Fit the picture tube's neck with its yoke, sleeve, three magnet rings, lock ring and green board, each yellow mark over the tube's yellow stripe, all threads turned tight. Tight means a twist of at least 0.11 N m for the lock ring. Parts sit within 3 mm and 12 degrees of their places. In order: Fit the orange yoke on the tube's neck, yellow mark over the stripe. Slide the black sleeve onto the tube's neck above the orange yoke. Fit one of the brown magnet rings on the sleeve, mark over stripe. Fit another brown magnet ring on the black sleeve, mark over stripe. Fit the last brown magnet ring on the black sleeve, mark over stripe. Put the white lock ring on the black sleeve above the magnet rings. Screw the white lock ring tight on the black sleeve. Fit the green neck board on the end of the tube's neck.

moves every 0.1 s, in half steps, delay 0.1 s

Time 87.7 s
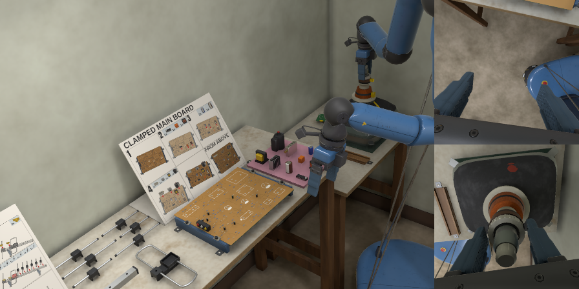C531 R636727743500600500543500590058e642668664 L547705523480598499564514576094e634672530

R502498500500390500500
R502500500500388500500
R500500500500388500500
R500500500500388500500
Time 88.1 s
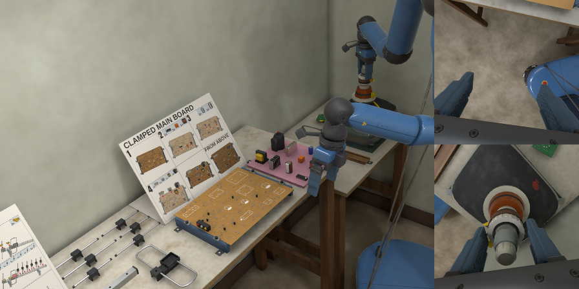C531 R636727744500600500461500592058e642668664 L547705523480598499564514576094e634672530

R500500500500388500500
R500500498500390500500
R500500498498390500500
R500500500498388500500
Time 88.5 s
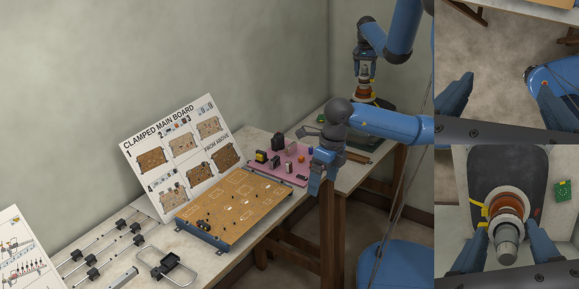C531 R636727743500600500409500541058e642668664 L547705523480598499564514576094e634672530

R500500502500388500500
R500500500500390500500
R500498500500388500500
R500498500500388500500
